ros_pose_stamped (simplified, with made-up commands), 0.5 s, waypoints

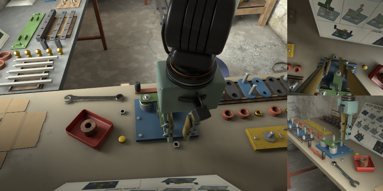R 911 -379 75, -1 0 -100, 1 -100 0, 34. Camera 1179 -469 562, -65 0 -76, 6 100 -5
pose: {position: {x: 0.9110, y: -0.3788, z: 0.0751}, orientation: {x: -1.000, y: -0.006, z: 0.006, w: 0.000}}
gripper: {position: 0.0344}

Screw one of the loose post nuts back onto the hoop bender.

pose: {position: {x: 0.9108, y: -0.3789, z: 0.0257}, orientation: {x: -1.000, y: -0.006, z: 0.001, w: -0.001}}
